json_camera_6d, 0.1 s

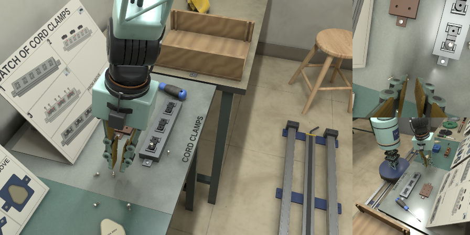R -143 107 821, -19 72 67, 96 27 -2, 18. Camera 726, 0 -70 -71
{"arm": {"position": [-0.143, 0.107, 0.821], "rotation": [0.197, -0.637, 0.745, 0.962, 0.272, -0.023], "gripper": 0.018}}

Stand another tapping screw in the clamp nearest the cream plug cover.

{"arm": {"position": [-0.153, 0.117, 0.818], "rotation": [-0.058, -0.707, 0.705, 0.995, 0.013, 0.094], "gripper": 0.018}}
